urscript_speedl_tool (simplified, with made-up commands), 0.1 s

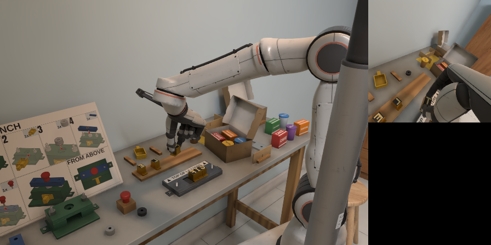R -27 520 971, -18 98 12, 55 0 84, 8, tips 21 46 176, 22 88 178, 10 64 89, -14 60 80, -31 59 72. Base. Camera 649, 0 41 91, 100 0 0

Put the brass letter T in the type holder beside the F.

speedl(in_tool([-0.066, -0.041, -0.011, 0.35, -0.02, -1.50]), a=5)
rq_move(255)
set_thumb([0.000, 0.000, 0.000])
set_index([0.000, 0.000, 0.000])
set_middle([0.000, 0.000, 0.000])
set_ring([0.000, 0.000, 0.000])
set_little([0.000, 0.000, 0.000])
set_base([0.000, 0.000, 0.00])
